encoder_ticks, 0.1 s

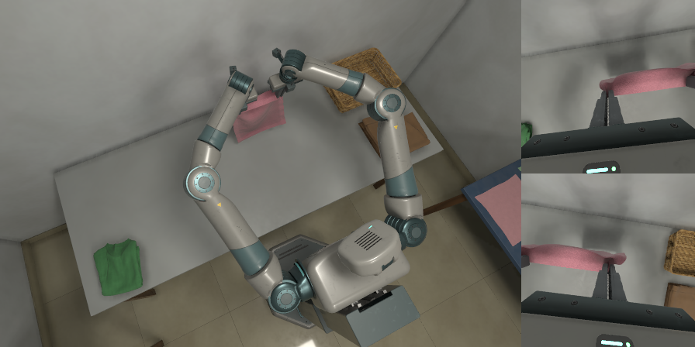R joints 116 15 -103 65 105 -87 48, 764 -92 457, 23 0 -97, 1 -100 0, 4. L joints 115 17 -101 68 103 -88 49, 757 102 457, 23 0 -97, 0 -100 0, 4. Torso joints 774. Base. Camera 149 310 1519, 29 -16 -94, -42 -91 3
3364,2222,879,2787,3241,1063,2590,4,3362,2244,896,2819,3225,1052,2608,4,774,0,0,2048

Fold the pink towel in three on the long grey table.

3364,2222,880,2788,3241,1064,2591,0,3362,2244,896,2819,3225,1053,2608,0,774,0,0,2048
